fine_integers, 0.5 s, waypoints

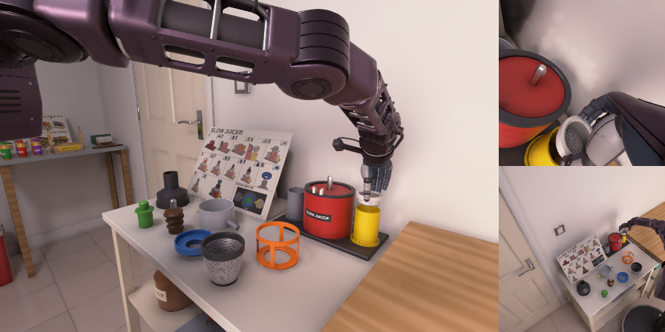R 479 -595 142, 0 0 -100, 97 -26 0, 52, tips 12 7 105, 18 71 106, 3 72 105, -10 67 102, -23 68 92. Base. Camera -184 -457 367, 94 24 -24, 24 -97 -2
47883,-59521,14162,-24895,-19109,14,5203,1205,709,10451,1762,7125,10568,335,7219,10522,-1026,6703,10196,-2307,6816,9184,0,0,0

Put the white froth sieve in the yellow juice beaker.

47728,-59504,13723,-24882,-19109,-125,3714,1213,2618,10253,1780,6018,10436,359,6509,10438,-1006,6503,10180,-2290,6822,9181,3,10,0
